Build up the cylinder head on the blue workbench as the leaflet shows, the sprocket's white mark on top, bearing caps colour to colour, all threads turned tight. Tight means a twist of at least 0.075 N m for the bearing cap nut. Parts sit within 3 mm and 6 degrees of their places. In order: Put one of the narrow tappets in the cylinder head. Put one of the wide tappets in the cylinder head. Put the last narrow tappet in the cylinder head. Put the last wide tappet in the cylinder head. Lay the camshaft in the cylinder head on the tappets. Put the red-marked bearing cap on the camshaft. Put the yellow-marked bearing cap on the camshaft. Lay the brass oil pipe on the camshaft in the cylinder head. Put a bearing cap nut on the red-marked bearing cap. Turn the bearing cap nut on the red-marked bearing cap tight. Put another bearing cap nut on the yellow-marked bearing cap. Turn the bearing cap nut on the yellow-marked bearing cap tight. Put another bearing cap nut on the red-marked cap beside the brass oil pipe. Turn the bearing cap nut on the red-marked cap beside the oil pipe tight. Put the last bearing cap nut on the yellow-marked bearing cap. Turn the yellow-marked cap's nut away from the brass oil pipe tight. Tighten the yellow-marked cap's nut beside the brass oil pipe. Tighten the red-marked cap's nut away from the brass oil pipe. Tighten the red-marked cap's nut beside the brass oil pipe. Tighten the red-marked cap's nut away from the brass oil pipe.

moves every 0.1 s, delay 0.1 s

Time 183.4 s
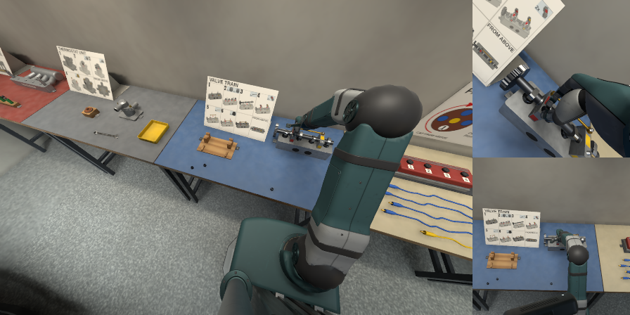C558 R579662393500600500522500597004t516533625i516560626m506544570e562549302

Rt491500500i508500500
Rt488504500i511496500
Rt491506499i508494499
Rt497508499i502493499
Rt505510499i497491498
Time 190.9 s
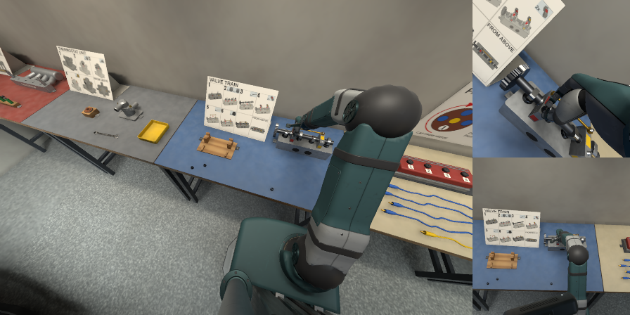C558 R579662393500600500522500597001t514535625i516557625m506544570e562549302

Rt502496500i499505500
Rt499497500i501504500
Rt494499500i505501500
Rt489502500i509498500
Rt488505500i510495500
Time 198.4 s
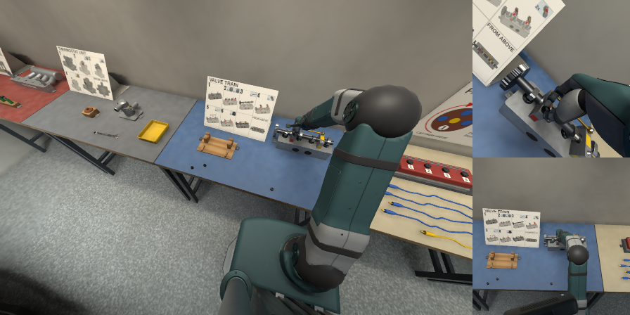C558 R579662393500600500522500597000t511536625i520557625m506544570e562549302

hold
Rt503499500i498502500
Rt503496500i499505500
Rt502496500i499505500
Rt498497500i502503500
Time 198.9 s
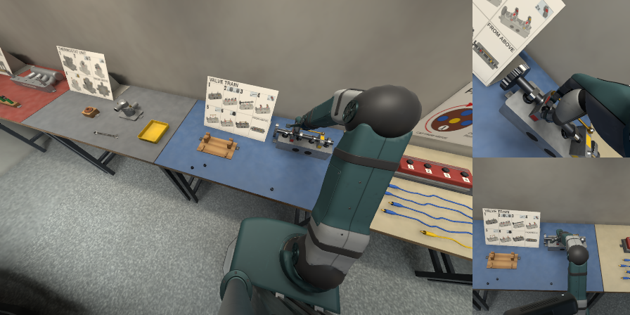C558 R579662393500600500522500597004t515533625i516560625m506544570e562549302

Rt492500500i507500500
Rt488504500i510497500
Rt490506500i510495500
Rt496507499i504493499
Rt504509499i498491498
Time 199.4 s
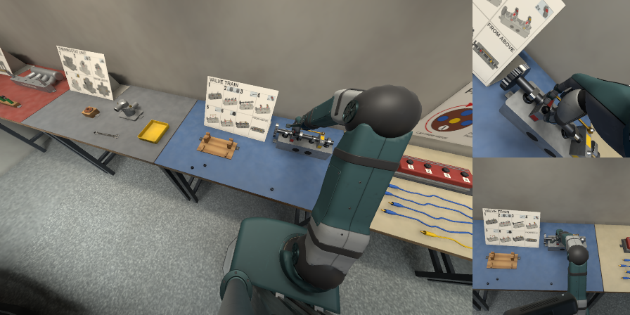C558 R579662393500600500522500597003t505534625i526560625m506544570e562549302

Rt509511498i495488497
Rt510508499i495492498
Rt510507499
hold
Rt509508498i497493497
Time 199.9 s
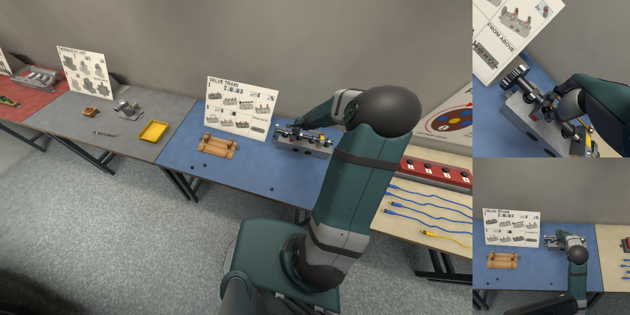C558 R579662393500600500522500597000t507538625i523554625m506544570e562549302

Rt510509497i497492496
Rt510510496i497492496
Ri497491496
Rt509512496
hold
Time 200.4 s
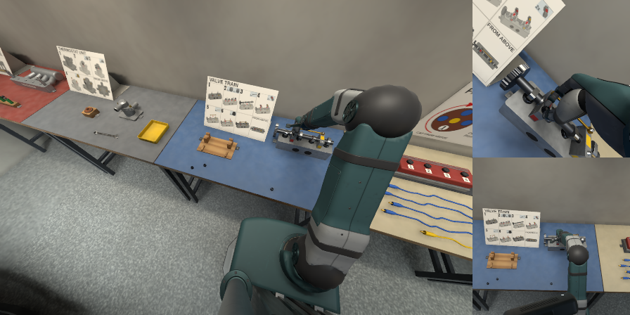C558 R579662393500600500522500597000t512536625i519557625m506544570e562549302

Rt504500500i498501500
Rt503497500i498503500
Rt502496500i498505500
Rt499497499i500504499
Rt494499500i505502500
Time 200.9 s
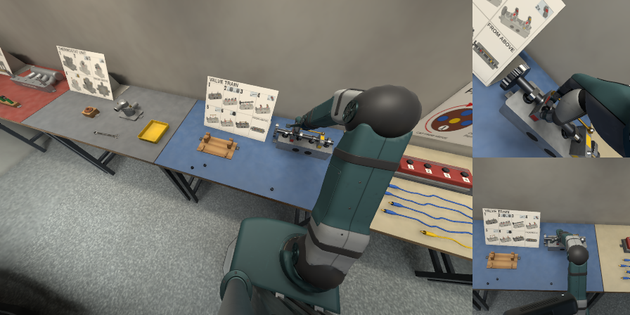C558 R579662393500600500522500597005t516532625i516561625m506544570e562549302

Rt490502500i510498500
Rt489505500i511495500
Rt493506500i506494500
Rt501508499i500492499
Rt507511498i495489497
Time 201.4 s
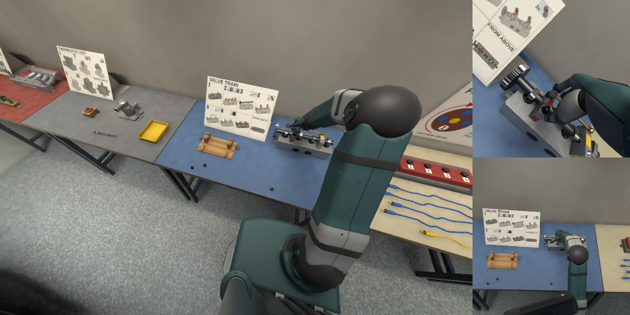C558 R579662393500600500522500597001t504535625i527558625m506544570e562549302

Rt509511498i494489497
Rt510507499i496493498
hold
Rt510508498i498493497
Rt510509497i497492496
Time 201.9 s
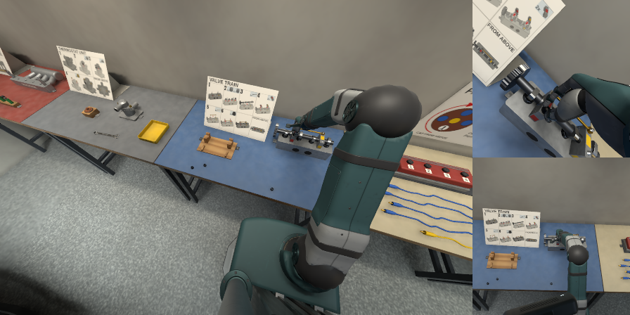C558 R579662393500600500522500597000t508538625i523555626m506544570e562549302

hold
Rt509511496i496491496
Rt509511496
Rt508512496
hold
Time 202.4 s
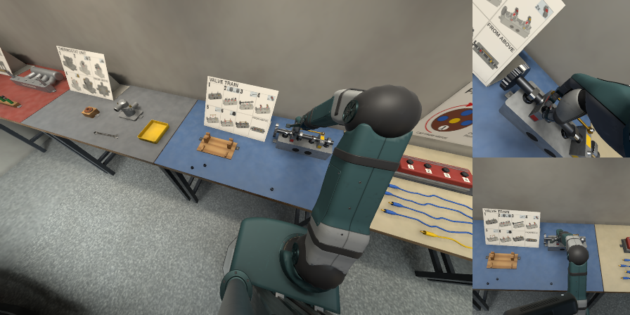C558 R579662393500600500522500597001t513535625i517557625m506544570e562549302

Rt503499500i499502500
Rt503496500i499505500
Rt501496500
Rt496497500i503503500
Rt491501500i508500500
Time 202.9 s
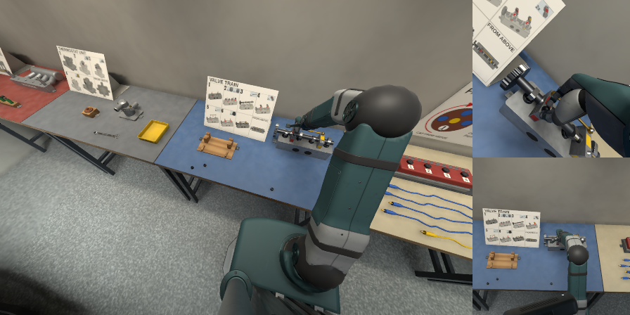C558 R579662393500600500522500597006t517532625i516561625m506544570e562549302

Rt488504500i510496500
Rt491506499i508494499
Rt498507499i503493499
Rt505510499i497491498
Rt509512498i495489497
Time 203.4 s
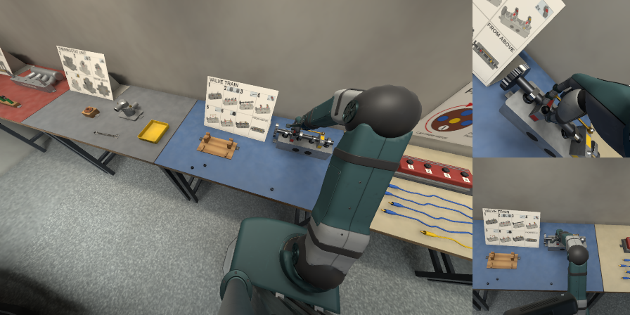C558 R579662393500600500522500597000t504536624i527557625m506544570e562549302

Rt510507499i496493498
hold
Rt510507498i497493497
Ri496493497
R500501500t509509497
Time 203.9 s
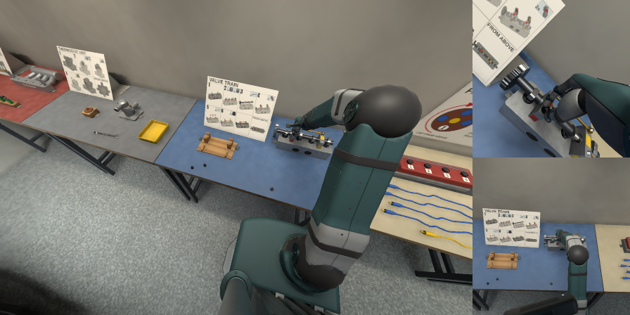C558 R579662393500600500522500597000t508537625i523555625m506544570e562549302

Rt509510496i496491496
Rt509511496
Rt509512496i498490496
Rt509512496
Rt506500500i498502500
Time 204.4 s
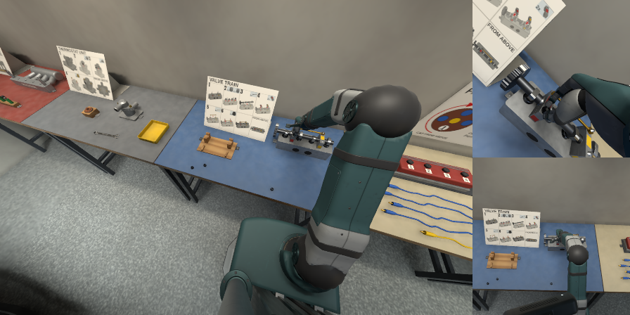C558 R579662393500600500522500597000t510535624i517557625m506544570e562549302

Rt506497500i499505500
Rt506496500i499505500
Rt500497500i501503500
Rt493499500i506501500
Rt489503500i510498500
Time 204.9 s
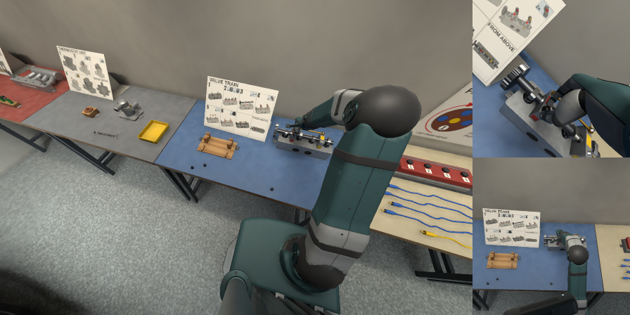C558 R579662393500600500522500597007t516531624i516562625m506544570e562549302

Rt489506500i510495500
Rt495507500i505494500
Rt502509499i499492498
Rt508511498i495489497
Rt509511498i495489497
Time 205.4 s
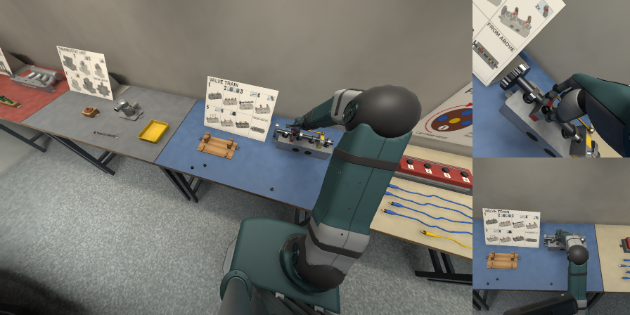C558 R579662393500600500522500597000t505538625i526556625m506544570e562549302

Rt510507499i496492498
hold
Rt509508498
Rt509509497
Ri497492496
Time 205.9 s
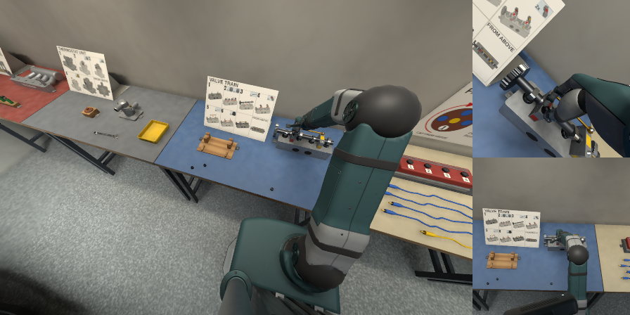C558 R579662393500600500522500597000t509537625i523556626m506544570e562549302

hold
Rt508510497i497491496
Ri498491496
hold
Rt501498500i501503500
Rt500496500i502505500
Rt499496500
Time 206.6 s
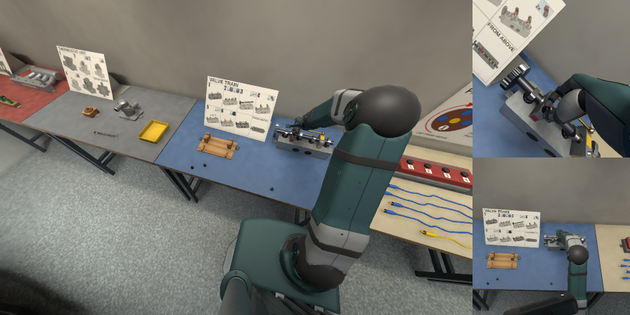C558 R579662393500600500522500597000t510535625i519557625m506544570e562549302

Rt497499500i504502500
Rt495502500i505499500
Rt494504500i506496500
Rt496505500i503495500
Rt501507499i499494499
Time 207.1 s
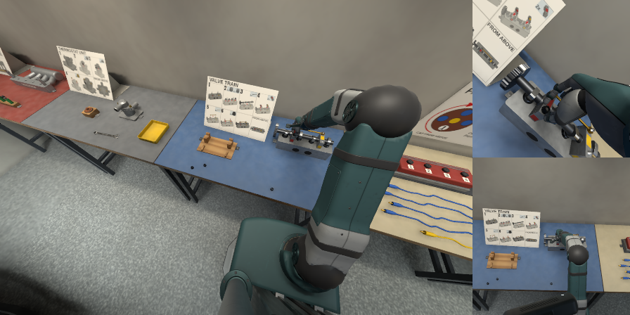C558 R579662393500600500522500597003t505534625i526560625m506544570e562549302

Rt507510498i496490497
Rt510511498i495489497
Rt511507499i496492498
Rt510507499
Ri497493497
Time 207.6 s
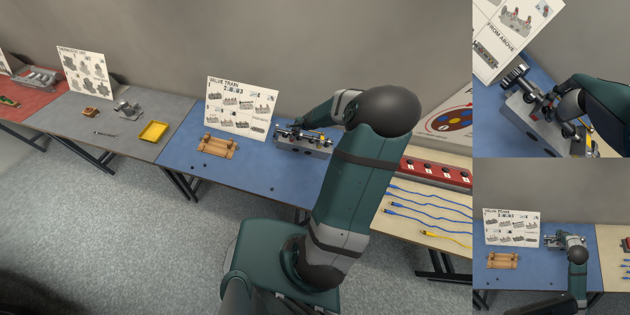C558 R579662393500600500522500597000t507538625i525555625m506544570e562549302

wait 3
Ri498492497
hold
hold
Rt504510497
Rt500504498i500497498
Rt496499499i503502499
Rt497498500i503503500
Rt500496500i500505500
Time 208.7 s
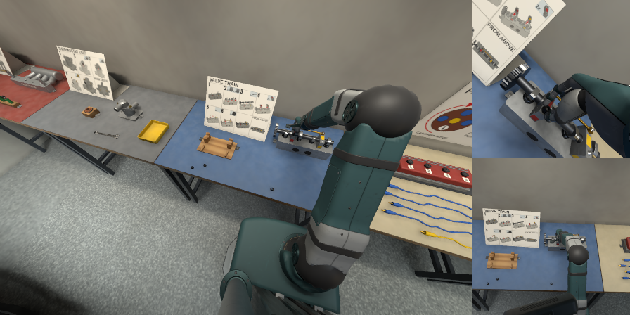C558 R579662393500600500522500597000t506536624i525557625m506544570e562549302

Rt505495500i495505500
Rt509496500i492504500
Rt501500500i499500500
Rt499500500i499500500m500500501
Rt503499500i496501501m500499504
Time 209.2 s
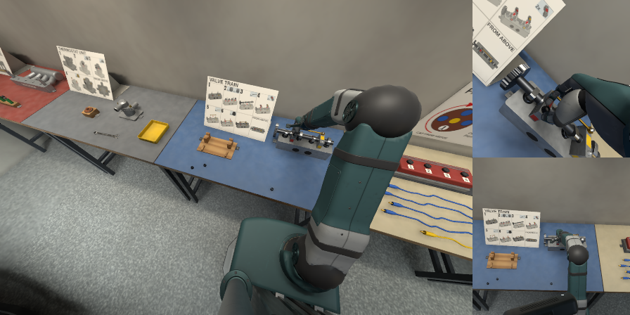C558 R579662393500600500522500597006t511532625i521562625m506544570e562549302

hold
R500500500499499499500t504497500i496503500
R500499500499496497500
R499498500499493495500i499503500
R498498500499491494500i499501500
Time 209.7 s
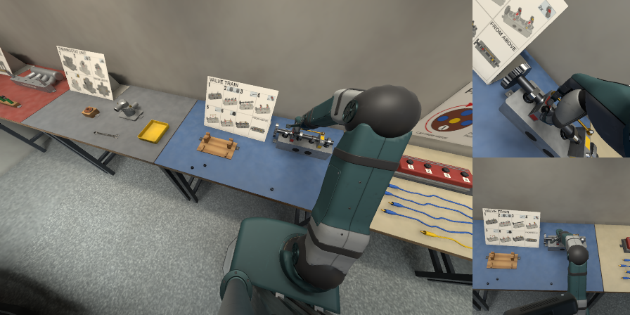C558 R579662393503600499519500598010t515529625i515565625m506543574e562549302

R498499500499490493500
R499501500500490493500
R499502500500492494500
R499501499500495497500
R500500500
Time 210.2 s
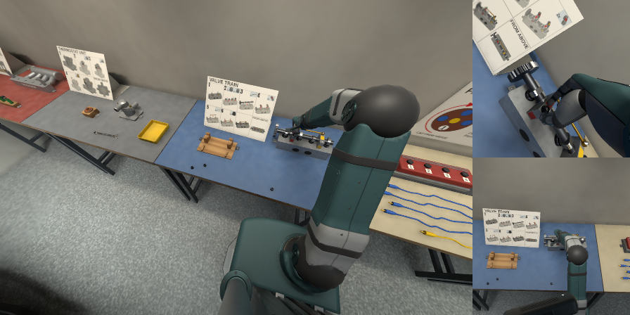C558 R579662393514599500503500600010t515529624i515565625m507543574e561549302

hold
hold
Rt501506500i501495500
R500500500500500500500
Ri500494500
Rt500505500i500495500
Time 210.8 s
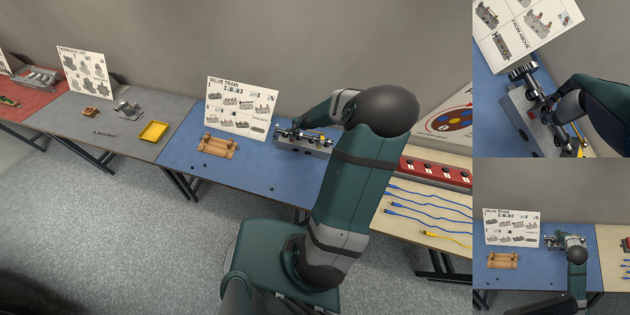C558 R579662393515599500502500600004t515533625i516561626m506543574e561549302

Rt500501500i500498500
Rt500508497i501492497m500500499
Rt501515494i502486494m500500497
Rt502520492i503481492
Ri503483493m500500497
Ri503483493m500500497
Rm500500497
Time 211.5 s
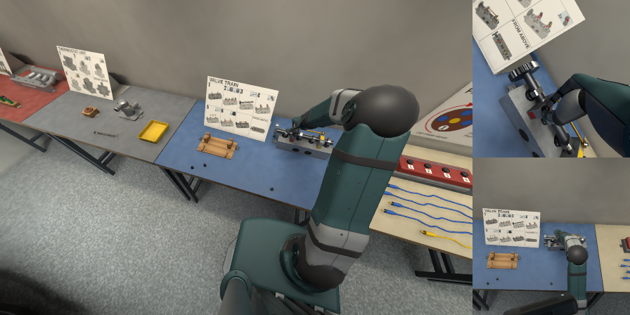C558 R579662393515599500502500600000t515536624i516558625m507543571e561549302

Rm500500497
hold
R500499500500501501500t503519493m500500497
R501499500500505504500
R501499500500510507500m500500497
R502499500501512509500
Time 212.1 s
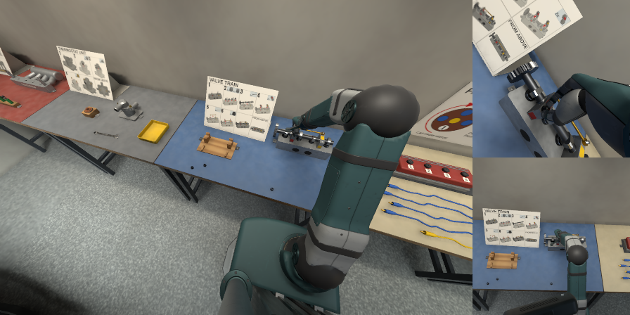C558 R579662393511599499507500600000t514536624i516558625m507544566e561549302

R502499500501513509500
R502499500502512508500t505519493m500501498
R502500499502512508500
R502500499502512508500
R503500499502512508500
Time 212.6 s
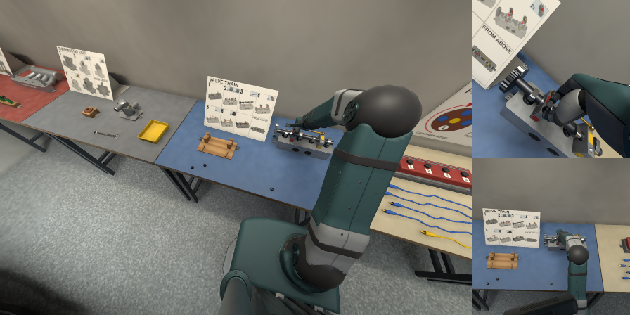C558 R579662393495600501529500596001t512536624i516558625m507545563e562549302

R503499499503513508500t508519493
R502500498504513508500
R502500498504512508500
R503500498504512508500
R503500498505513508500t509519493
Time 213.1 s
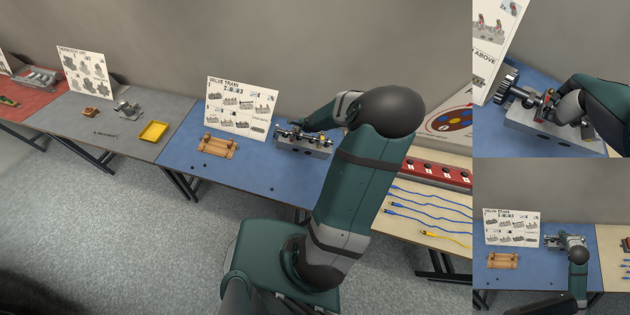C558 R579662393482598510549501587001t512535624i516558625m507545563e563549301

R503500498505512508500
R503500497503507505500
Rt499515495
Rt495505498
Ri503486494
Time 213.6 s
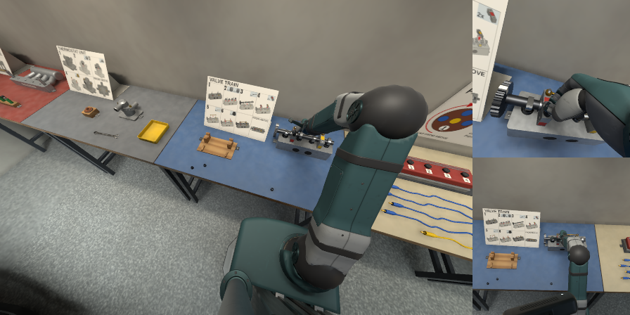C558 R579662394475595519560500580000t523550619i516554624m507545563e563548301

R502500496
R502497496
R501493496
R501492497t491491505i497505501m499499512
R501493499
Rt492493504i498504501
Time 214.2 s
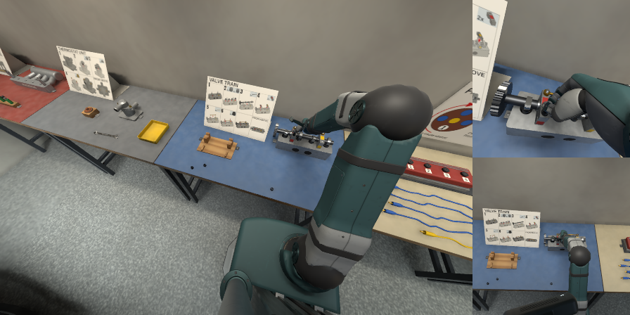C558 R579660393475595518560501580000t523548620i518555624m507544565e563547300

R500498500t497499501
Rt500506498i501492498m500500499
Rt500501500i500498500m501500500
Rt500495501i500502501
R500500500499497498500t500485501i499509501m500500501
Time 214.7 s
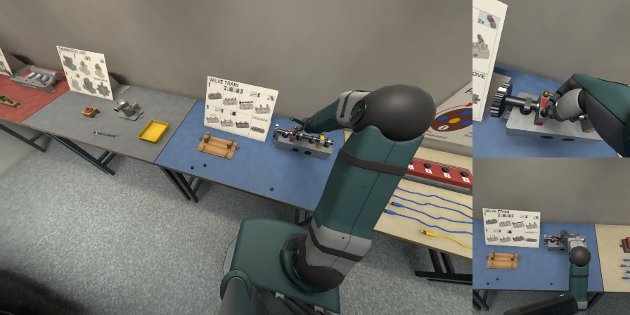C558 R580659393475595518560501580000t515543624i516556625m506544574e563547299

R499499501497492495500i499508500
R499499501496489493500
R499499502496489492500
R499500501496489493500
R499500501496489493500
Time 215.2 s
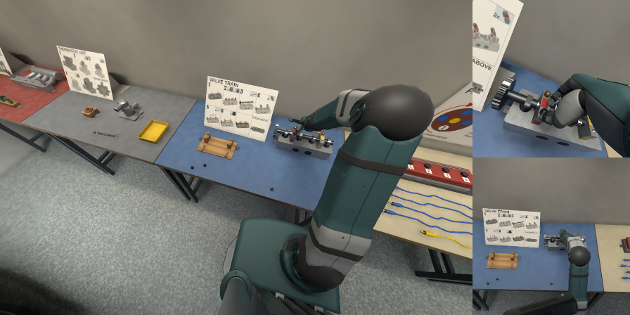C558 R580659393482598510549500587010t515529624i515565625m506544575e562547299

R498499501497489493500
R498499501497489493500
R498500501497490493500
R499500501498490493500
R499500501498489493500
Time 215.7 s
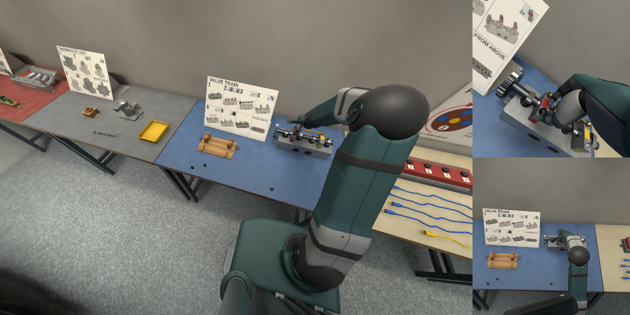C558 R579659393494600502531500595011t515529624i515565625m506544575e562547300

R498500500498489493500
R498500500499489493500
R499500500499489493500
R499500500499490493500
R498500500499490493500
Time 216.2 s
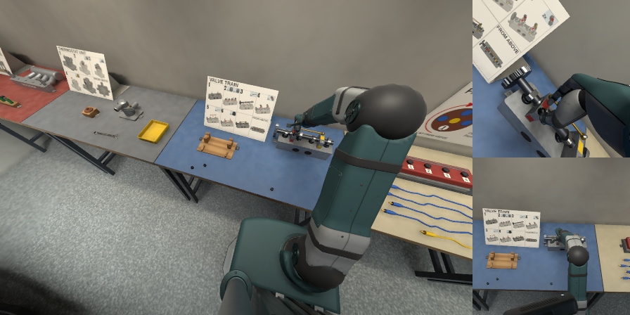C558 R579659393508600499512500599011t515529624i515565625m506544575e561547300

R499500499500493495500
hold
R500500500
R500500501500500500500
hold
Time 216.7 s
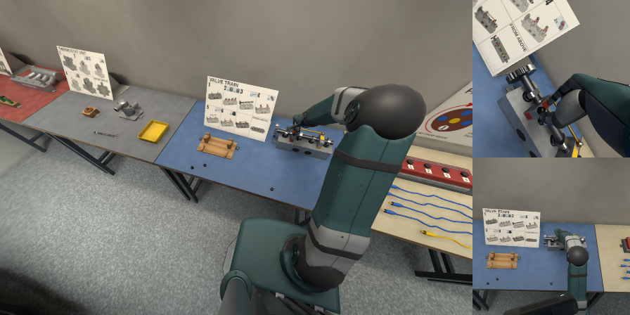C558 R579659393515599500502500600011t515529624i515565625m506544575e561547300

R500504500
R500509500
R500510500
R499507500
hold
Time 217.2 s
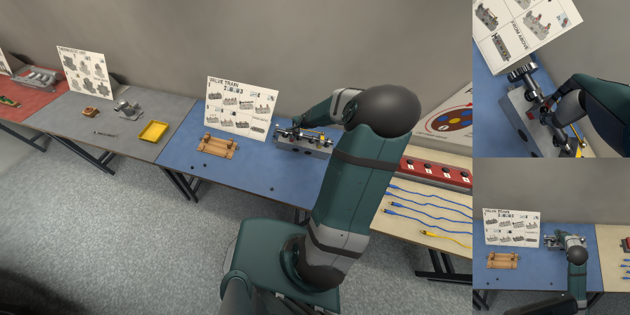C558 R579662393515599500502500600011t515529624i515565625m506544575e561549302

R500500500
hold
hold
Rt500505500i500497500
Rt500506500i500495500
Rt500506500
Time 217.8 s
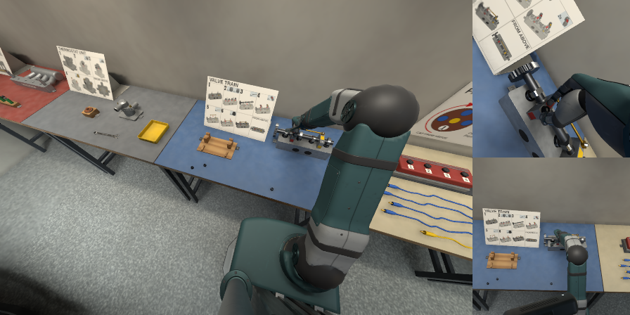C558 R579662394515599500502500600008t515531625i515564625m506544575e561549302

Rt500505500i501495500
Rt500500499i501495500
Ri501495500
Rt500507498i500495498m500500499
Rt501516496i501489496m500500497
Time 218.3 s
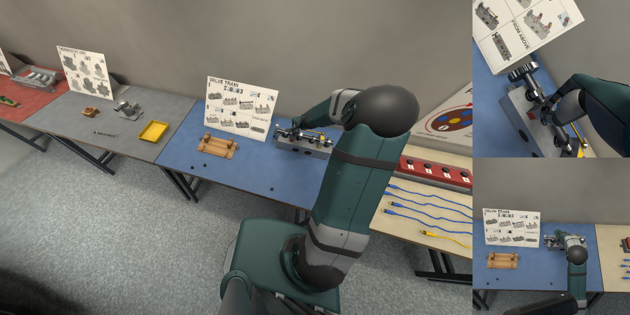C558 R579662394515599500502500600003t515533624i516558626m506544575e561549302

Rt502522493i503483493
Ri503482492m500500497
Rt503521492m500500497
Rm500500497
Rm500500497
Rt503520493m500500497
R501500500500503503500
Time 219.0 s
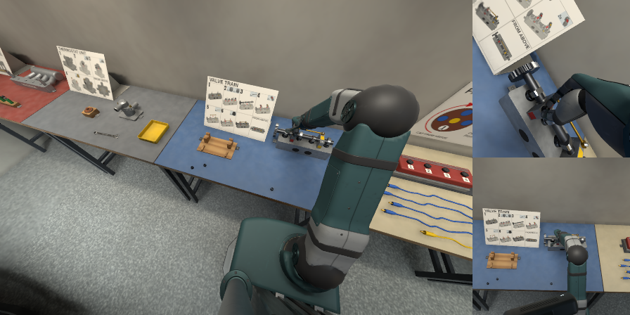C558 R579662393515599500502500600000t515535624i516557625m506544568e561549302

R502500500500508506500m500500497
R502500500500511508500
R502500499501512509500m500500497
R503500499502513509500
R503500499502513508500
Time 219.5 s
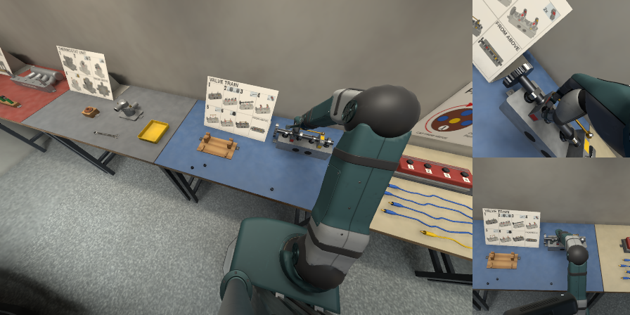C558 R579662393503600499518500598000t513535624i516557625m506544564e562549302

R503500499502512508500m500501498
R503500499502512508500
R503500498503512508500t507521493
R503500498504512508500
R503500498504513508500
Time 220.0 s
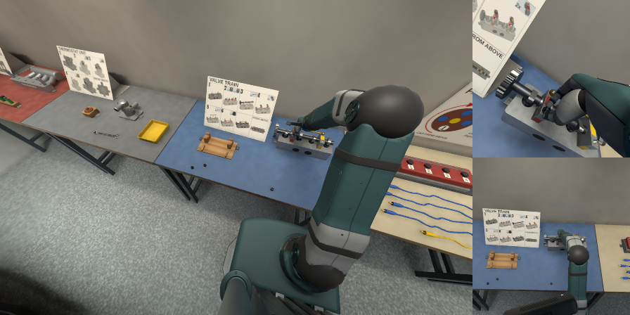C558 R579662393488599505540500592001t511535624i516557625m507545562e563549302

R503501498504513508500
R503501498505513508500t510521492i503482493
R503501497505512508500
R503501497504509506500
hold
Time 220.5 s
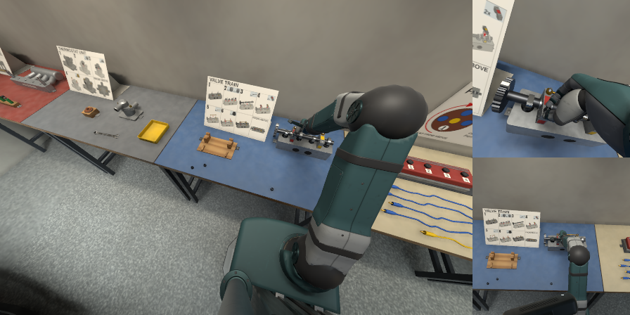C558 R579662393476596517558500581000t515537624i516558625m507545562e563548301

Rt501517493
Rt495513495
Rt494504498
R502498495
R502494495t495505498i503485493
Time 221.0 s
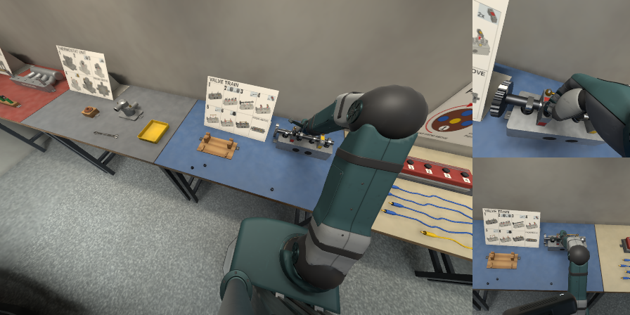C558 R580662394475595519560500580000t523551619i516554624m507545562e563548301

R502491495
R500491496t496504499i503486494
R499495500t495505498i503486494
Rt492492505i499500502m500498512
hold
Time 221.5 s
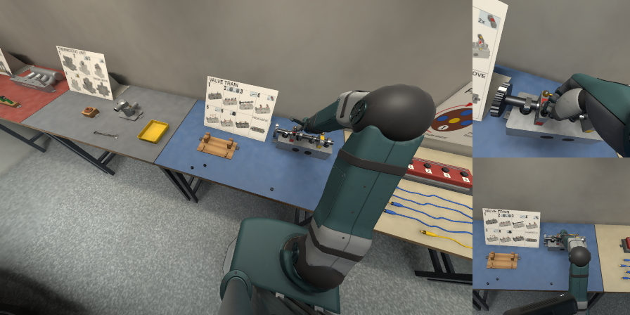C558 R580659393475595518560500580000t525550620i519554625m507545563e563547299

Rt491494504i498496500
R500500500500499499500t495497500
R499500501498495497500t498496499i500499499
R499500501496491494500t498491500i499507500
R499499501495489492500t499488500i499513500
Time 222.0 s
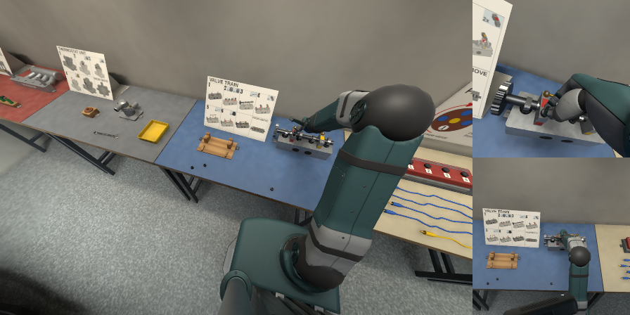C558 R579659393478596515556500583000t516539624i516553626m507543574e563547299

R499499501495488492500i498515501
R499499501495488492500
R499500501496488492500i500503499
R498500501497488492500
R498500501497488492500
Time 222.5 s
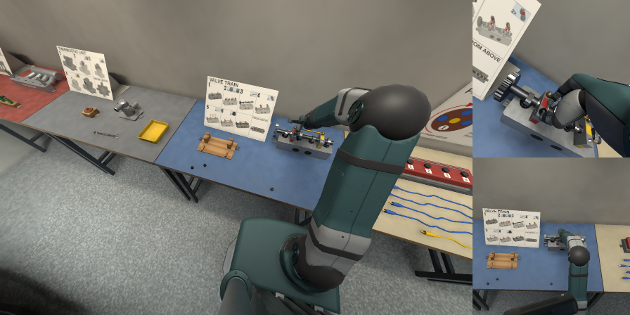C558 R580659393490599504537500593011t515529624i515566626m507543574e562547300

R498499501498488492500
R498500501498488492500
R498500500498488492500
R498500500498489492500
R498500500499489492500
